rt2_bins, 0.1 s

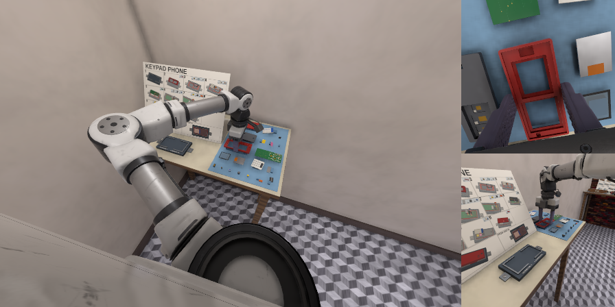R 711 115 30, 0 0 -100, -100 8 0, 54. Camera 244 21 531, 62 17 -77, 27 -96 0

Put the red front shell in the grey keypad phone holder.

0 124 130 135 128 128 128 142
